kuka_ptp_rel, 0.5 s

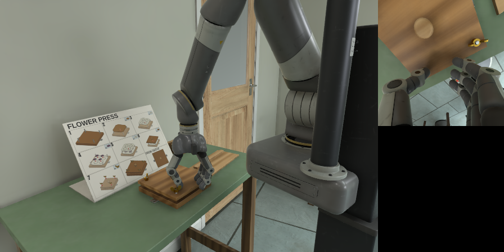R joints -92 32 -57 137 41 40 94, 333 234 871, 0 1 -100, -34 -94 -1, 47, tips 0 -37 176, 30 33 178, 0 33 178, -30 32 178. Torso joints 753. Base. Camera -293 671 1279, 79 -55 -27, -58 -81 -3

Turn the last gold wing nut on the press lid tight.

PTP_REL {A1 -5.27, A2 1.11, A3 0.34, A4 -1.49, A5 -0.02, A6 1.11, A7 5.69}
GRIP(43.1)
SET_thumb({thumb_x 0.0, thumb_y 1.3, thumb_z 0.4})
